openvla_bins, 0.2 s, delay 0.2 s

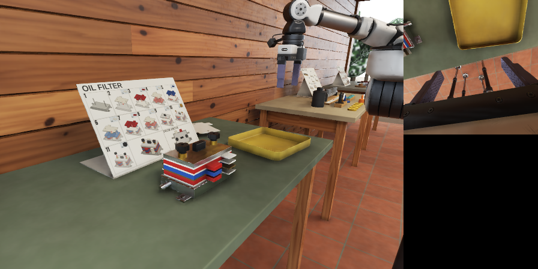R 294 -175 867, -2 96 29, 65 -21 73, 110. Base. Camera 346, 2 -96 -29

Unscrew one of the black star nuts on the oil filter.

128 128 128 128 128 128 255 161 106 131
